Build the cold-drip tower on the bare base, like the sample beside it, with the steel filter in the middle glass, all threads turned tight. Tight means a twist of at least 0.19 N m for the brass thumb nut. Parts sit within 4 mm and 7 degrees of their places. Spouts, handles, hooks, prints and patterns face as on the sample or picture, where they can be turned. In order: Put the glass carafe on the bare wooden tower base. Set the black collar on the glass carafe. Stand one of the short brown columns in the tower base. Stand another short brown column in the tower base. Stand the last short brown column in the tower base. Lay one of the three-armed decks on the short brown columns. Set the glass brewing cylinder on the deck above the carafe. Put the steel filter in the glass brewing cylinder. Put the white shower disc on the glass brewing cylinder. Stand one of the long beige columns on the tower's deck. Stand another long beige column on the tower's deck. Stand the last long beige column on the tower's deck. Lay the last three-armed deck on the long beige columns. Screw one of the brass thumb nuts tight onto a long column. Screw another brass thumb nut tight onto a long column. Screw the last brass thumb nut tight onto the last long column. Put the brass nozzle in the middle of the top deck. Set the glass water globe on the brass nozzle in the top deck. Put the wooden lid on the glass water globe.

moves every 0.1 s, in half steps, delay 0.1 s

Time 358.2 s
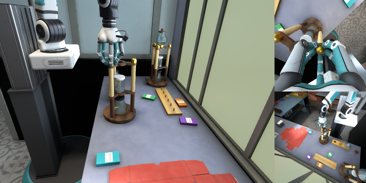C525 R473549433500600500401500490026t500479646i520495647m512517647r488517647l480494646e396435475

R500498500501394499500t500495500i507496499m504505499r496505499l494498500
R499498499499394499500m505505500l495498501
R497500500499394499500i504498500m503504500r498503500l497499500
R499500501500394500500m501501501
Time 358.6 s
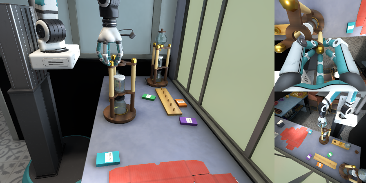C525 R473549434500600500436501423037t500474646i526492646m516522646r484522646l475492647e396435475

R500498500500394500500i499500500
R499498499500396500500
R499498499501396499500l500500501
R499500499501394499500
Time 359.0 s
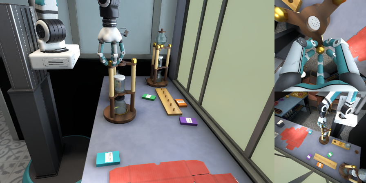C525 R473549434500600501508501400037t500474646i525492646m516522647r484522646l475492646e396435475

R499500499499394499500
R497498500499394499500
R499498501500394500500
R500498500500394500500
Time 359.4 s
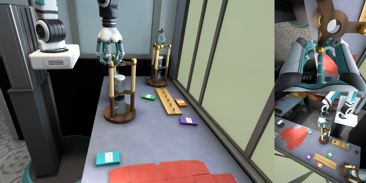C525 R473549434501600501570500428037t500474646i525492646m516521647r484522646l475492647e395435475

R500498500500394500500
R499498499500396500500
R499500499499396499500
R499500499499394499500
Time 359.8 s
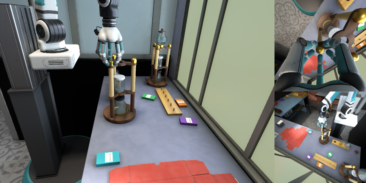C525 R473549434500600501600500507037t500474646i525492646m516521647r484522646l475492647e396435475

R500498500500394500500
R500498500500394500500
R500498500500394500500
R497498500500394500500
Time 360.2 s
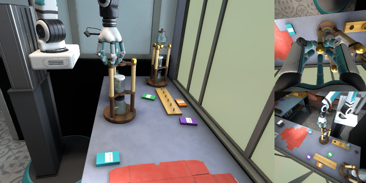C525 R473549434500600501573500569037t500474646i525492646m516521647r484522646l475492647e396435475

R499498499500396497500
R499500499500396497500
R500500500500394500500
R499498501500394500500
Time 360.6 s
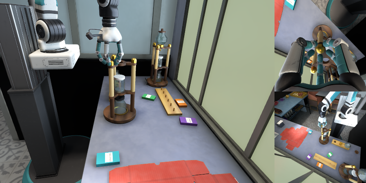C525 R473549434501600501504499600037t500474646i525492646m516521647r484522646l475492647e395435475

R500498500499394499500
R499498499499394499500
R499498499500404500500
R499500499500442500500
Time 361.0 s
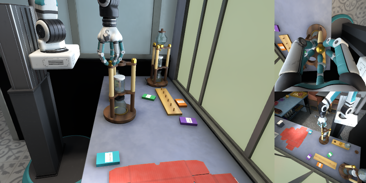C525 R473548434500600501427500569037t500474646i525492646m516521647r484522646l475492647e396435475

hold
hold
Ri501500501r500501501l501500500
R499498501500504500500t500503501i497501501m497497500r502498501l504501500
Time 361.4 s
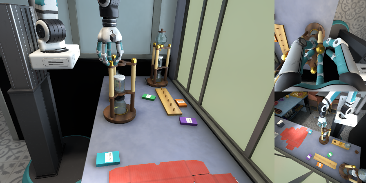C525 R473549433500600500422500562037t500474646i525492646m516521647r484522646l475492647e396435475

R499500501500508500500t500504500i496501500m497496499r502497500l506501499
R497500500500516500500t500505501i494502500m497496500r503495500l506502500
R499500499500528500500t500505500i494502500m497496500r503495500l505502500
R499498499500544500500t500505500i495502500m497496500r503496500l505502500
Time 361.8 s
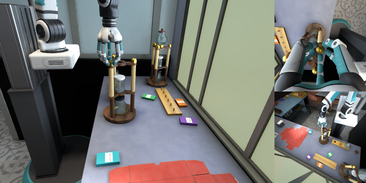C525 R473549434500600500430500571027t500479647i521493647m513518647r487518647l480494647e395435475

R500498500500560500500i494502500m497496500r503495500l500500499
R499500501500582500500t500501499i499500499m500499499r504495499l500499499
R499500501500598500500t500505498i493502496m496495497r504495497l508502497
R500500500501606501500t500511494i485505491m491488492r508489492l516505492
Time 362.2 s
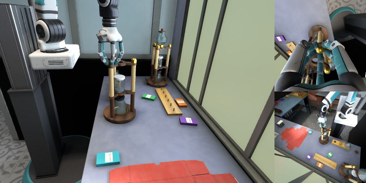C525 R473549434500600500479500598024t500479647i519493648m512516647r488516648l480494647e395435475

R499500499501608501500t500517491i478508487m487483488r512484488l522507488
R499500499500608500500t500517491i477508486m487483487r512483487l522507487
R499498501500608500500
R499498501500608500500
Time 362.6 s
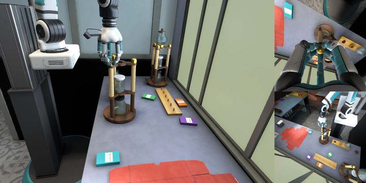C525 R473549434500600501555499583021t500481647i518494647m511515646r489515646l482494647e395435475

R500498500501608501500i479508487
R500498500501608501500
R499498501500608500500
R499498501500608500500
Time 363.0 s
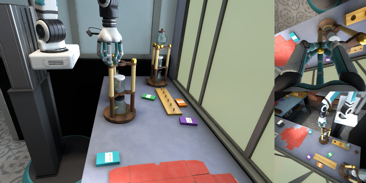C525 R473549434500600501598500519021t500481647i518494647m511515646r489515646l482494647e395435475

R500498500500608500500
R500498500501608501500
R500498500501608501500
R500498500500610500500
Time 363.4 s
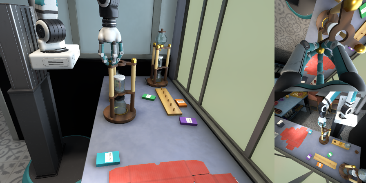C525 R473549434500600501587500452021t500482647i518494647m511515646r489515646l482494647e396435475

R500498500500608500500
R500498500500608500500
R500498500500608500500
R500498500500608500500
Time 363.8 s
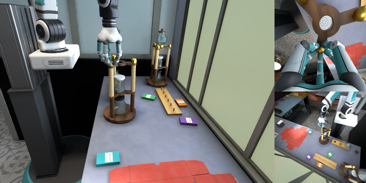C525 R473549434500600500526500403021t500482647i518494647m511515646r489515646l482494647e396435475

R500498500500608500500
R500498500501608501500
R500498500500608500500
R499498499500608500500
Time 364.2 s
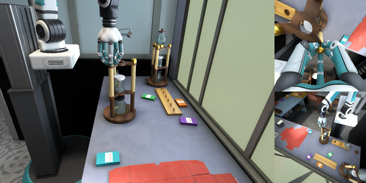C525 R473549434500600501450500414021t500482647i518494647m512515646r489516646l482495647e396435475

R499498499500608500500m487483488r511481487l521507487
R500498500500610500500
R500498500500610500500
R499498499500608500500m484486488r508480487l521503488
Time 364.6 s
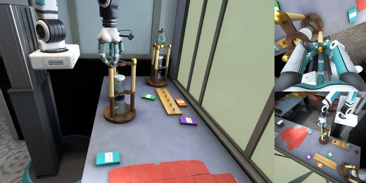C525 R473549434500600500403500475022t500482647i518492647m514513646r491517646l482497646e396435475

R499500499500478500500i479511486m481487488r506479487l521501488
Ri482515487m480489489r504477487l522496489
Rm481489489l523495488
hold
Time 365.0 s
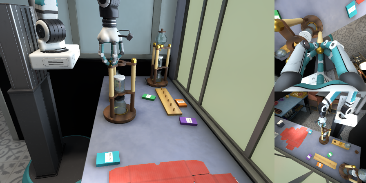C525 R473549433500600500403500476021t500481647i516494646m511514646r488516646l480496647e396435475

Rt500516491i483511488m486487489r510479487l524500487
Rt500511494i488507492m490491493r507485491l517502491
Rt500503498i496502498m497497498r502495498l505500498
Rt500499500i501500500m500501500r499500500l500499500
Rl500499500
Rm500501500r499500500l500499500
Rt500499500i500500499r499500500l499500500
R499500501t500497499i503500499m501503499r498502499l497499499
Rt500493499i507499499m503506499r496505499l495497499
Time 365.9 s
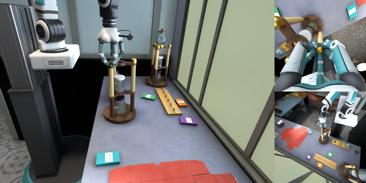C525 R473549434500600500403500476027t500478647i519492647m513517646r487518647l478495647e396435475

Ri508499500m504507500
Rt500497500i505499500m503504501r498502500l498498500
Rm501501501l499499500
Rl500499500
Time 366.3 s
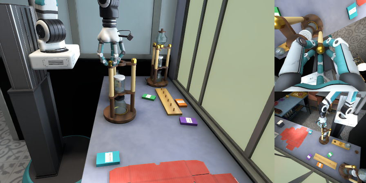C525 R473549434500600500403500476038t500473646i526491646m516522646r484522646l474493647e396435475

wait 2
Rt500502500i499500500m499499500r501499500l502500500
Rt500504500i496501500m497496500r503497500l505501500
Rt500504500
Rt500504500i496502500m497496500r503497500l505502500
Rt500504500i496502500m497496500r503496500l505502500
Rt500504500i496502500m497496500l505502500
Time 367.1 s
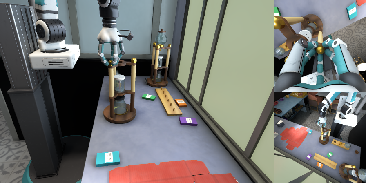C525 R473549434500600500403500476028t500478646i522493646m513518647r487519646l480493647e396435475

Rt500505500i496501500m498498500r502496500l505502500
Rt500499500i496501500m500500499r499500500l500500499
Rt500505497i493502496m494492495r505493496l509503495
Rt500513492i483506489m488483488r512484489l520506488
Rt500519489i477508484m484478483r516478483l526508483
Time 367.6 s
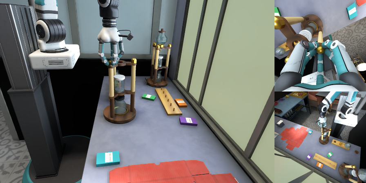C525 R473549434500600500403500476024t500480646i519494646m512516647r488516647l482494647e396435475

Rt500515492i481506489m487482488r512483488l521507487
hold
Ri481506489
Ri480506488m487482487r513484488l521507487
hold
Rt500515491i479506487m487481486r514483487l522508486
R500498500500502500500t500516491m486480485r514482486l523508485
R500498500500510500500i478506486
R499498499500518500500m486479485r514481486
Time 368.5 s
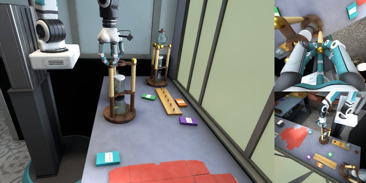C525 R473549434500600500403500477021t500481646i518494646m511516646r489515646l483494646e396435475

R499498499500522500500t500517490i477507485m485479484r514480485l524508484
R499498499500522500500l524507484
R499498499500522500500t500519489i475510483m481478482r514478483l527506482
R499498499500522500500t500520488i475511482m480478481r514476482l528505481
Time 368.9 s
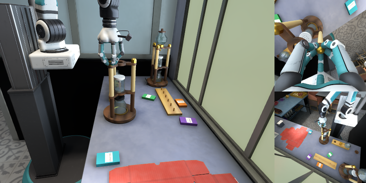C525 R473549434500600500400500490021t500481646i518493646m513514646r491516646l483496646e396435475

R499498499500522500500m479479481r513476482
R499498499500522500500i475513482m478480481r511475482l528503481
Rl528501481
Ri476515482m476481481r509474483l529500482
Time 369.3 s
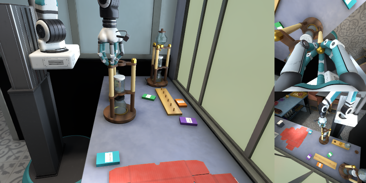C525 R473549434500600500400500507021t500482646i517491645m515512646r493517645l483498646e396435475

Ri476516482m475482481l529499482
hold
Rt500514492i482512487m482486487r507481488l522500487
Rt500504498i495504497m494496497r502494497l507500497
Rt500499500i501500500m501500500r500501500l499500500
Rm500501500
R499498499t500499500i501500500m500501500r499500500
Rl500499500
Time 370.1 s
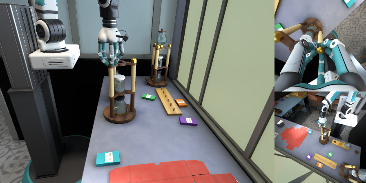C525 R473549434500600500400500508026t500479646i519490646m517514647r492519646l480498647e396435475

Rt500497499i503500499m501503499r498502499l498498499
Rt500494500i505500500m502506500r495503500l494496500
Ri506501500m500507500r493503500l494494499
Rt500497501i504501501r494502501l496495500
Rr496500501
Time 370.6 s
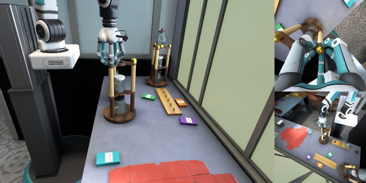C525 R473549434500600500400500508035t500474646i524490646m517519646r487521646l475494646e396435475

Ri501501501m499501501l500499501
Rm499501500
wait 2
R500496500i499501500
R500490500t500501500m499499500r501499500l501500500
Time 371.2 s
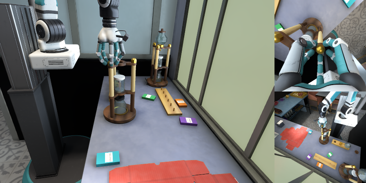C525 R473549434500600500400500508037t500474647i525492647m516521646r484521647l475492647e396435475

R499480499
R499472499
R499468499
R499468501
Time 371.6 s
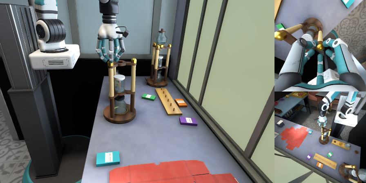C525 R473544434500600500400500508034t500475647i524492647m515521646r485520647l476492647e393435477

R499480501
R500492500
hold
hold
R499484501500498500500t500498500i501499500m501501500r499501500l499500500
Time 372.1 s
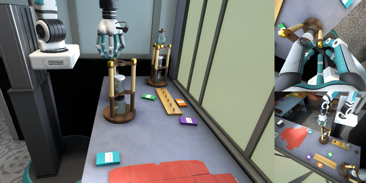C525 R473541434500600500400500508034t500475647i524492647m515520646r485520647l476492647e392434477

R497466506500496500500t500495500i505498500m503504500r497504500l495499500
R496458520500492500500t500492500i508497500m505507500r495507500l492498500
R495462539500488500500t500490500i510497500m507509500r493509500l490497500
R495482566500482500500t500489500i511496500m507510500r493510500l489496500
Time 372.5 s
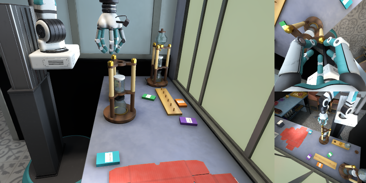C525 R472534438500600500400500502048t500467647i531490647m519526646r481526647l469490647e387434480

R493502590500476500500
R490518609501468499500t500495500
R488524621501462499500
R488526627501456501500i501500500
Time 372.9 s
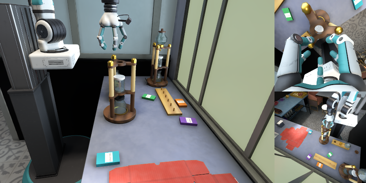C525 R470537461500600499402500480065t500459647i538487647m524533646r476533647l462487647e379435482

R489526628501454501500
R491528627503452500500
R491528627503452500500
R489526628503452500500
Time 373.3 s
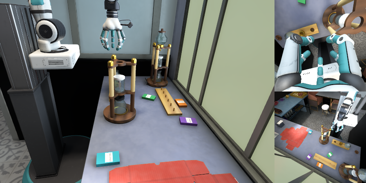C525 R469542485500600499413500451066t500459647i539487647m524533646r476533647l461487647e377435480

R489530625503454500500
R490542620503456500500
R492558610503458500500
R494582589503462500500
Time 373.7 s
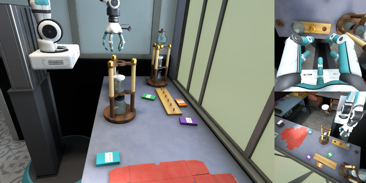C525 R466551514500600499436499423066t500459647i539487647m524533646r476533647l461487647e387434480

R497602565503468500500
R498618537503478500500
R499628514501484499500
R500630503
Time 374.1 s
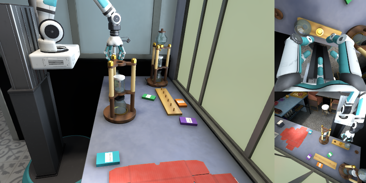C525 R466575524500600499452499413066t500459647i539487647m524533646r476533647l461487647e406437491

R500628497
R499612496
R499592496
R499566496
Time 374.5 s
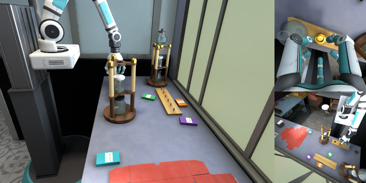C525 R466599524500600499452499412066t500459647i539487647m524533646r476533647l461487647e425446502

R499544496501500499500
R500520497
hold
hold
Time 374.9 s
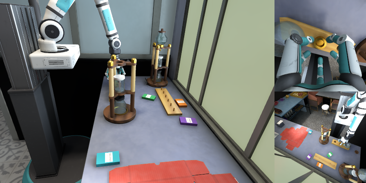C525 R466605524500600500452500412066t500459647i539487647m524533646r476533647l461487647e430449504

hold
hold
R497512497
R496526498
R496538498
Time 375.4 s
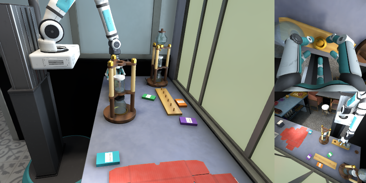C525 R466607524500600500452500412066t500459647i539487647m524533646r476533647l461487647e431450504

R496544498
R496540496501498501500
R497530497
R499514499501500499500
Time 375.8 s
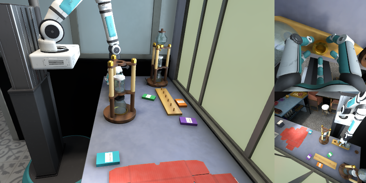C525 R465617524499600500453500412066t500459647i539487647m524533646r476533647l461487647e438457508

hold
hold
hold
R500500497t500502500i498501500m499499500r501498500l502501500
Rt500505500i495502500m498496500r503496500l505502500
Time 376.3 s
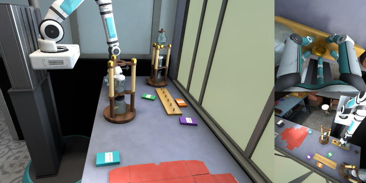C525 R465617524500600500453500412066t500459647i539487647m524533646r476533647l461487647e439457509

R500500497t500505500r503496500
Rt500505500i495502500m498496500r503496500l505502500
Rt500505500i495502500m497497500r503496500l505502500
Rt500505500i495502500m497497500r503496500l505502500
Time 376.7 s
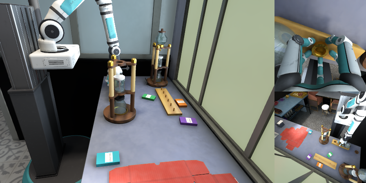C525 R465618523500600500453500412057t500464647i534489647m522530646r479529647l466489647e439457509

Rt500505500i495502500m497497500r503496500l505502500
Rt500505500i495501500m497496500r503496500l505501500
Rt500503500i495501500r503496500l502500500
Rt500500499i499500499m499499500r500500499l500500499
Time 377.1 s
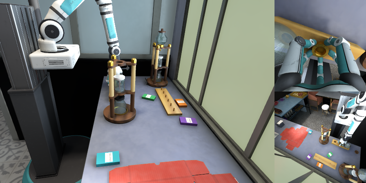C525 R465617524500600500453500412047t500469647i529491647m519526647r482526647l470491647e439457509

Rt500507497i491503496m496494497r505493496l509503496
Rt500513494i483505492m491487493r510486492l517505492
Rt500517493i478507489m487482490r514481489l523507489
hold
Rm488484491r513482490
hold
Rl522505490
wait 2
R500496497
hold
R499496499
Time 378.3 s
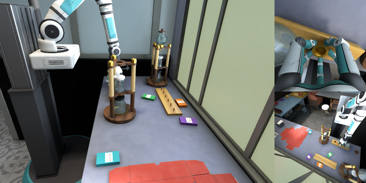C525 R465617523500600500453500412043t500471646i528491646m518524646r482524646l472492646e439457509

hold
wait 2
R500480497m487485491
R500462497
R497438497
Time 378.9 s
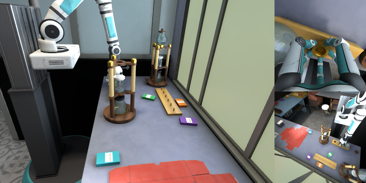C525 R466614523500600500453500412043t500471646i528492646m518525646r482524646l472491646e436455507

R499418496500502500500
R509396489500504500500
R519386480500508500500
R534386466500510500500
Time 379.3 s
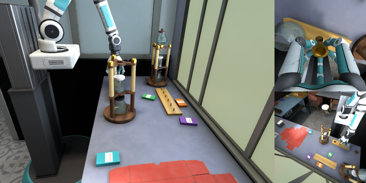C525 R467594522501600501450501413043t500471646i528492646m518525646r482524646l472491646e421443498

R548394454499510501500
R564408442499512501500
R574420433500514500500
R575426425500514500500
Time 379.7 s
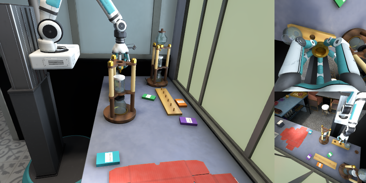C525 R480574510500600501443501418043t500471646i528492646m518525646r482524646l472491646e412438488

R571430417500514500500
R557428411500516500500
R542426406499516499500
R521426401497516500500
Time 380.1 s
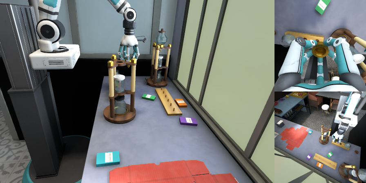C525 R493559492500600501434501425043t500471646i527492646m518525646r482524646l472491646e409437483

R503426395497514500500
R483428394500514500500
R469430396500514500500
R460436402499512501500
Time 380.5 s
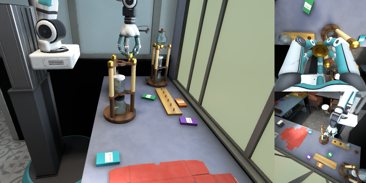C525 R491545472500600501427501432043t500471646i527492646m518525646r482524646l472491646e403436479

R459444410497510500500
R466462423497508500500
R471482438499506501500
R480510456
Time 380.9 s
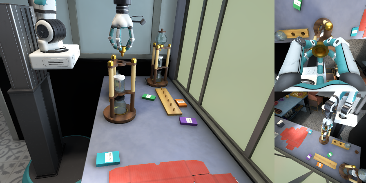C525 R483535453500600500422500437043t500471646i527492646m518525646r482524646l472491646e392434479

R487534471500502500500
R494542487500502500500
R496534496
R499516499
